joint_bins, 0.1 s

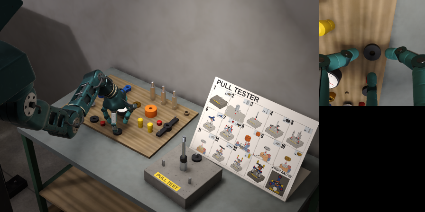R joints -14 36 60 -31 -70 -128, 618 80 61, 0 -1 -100, -83 56 -1, 51, tips 0 -34 152, 29 17 152, -29 17 152. Torso joints 798. Base. Camera -562 -813 1271, 68 40 -61, 50 -87 -1

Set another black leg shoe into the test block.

128 128 121 128 134 130 89 128 128 128 128 128 128 128 128 128 128 128 128 128
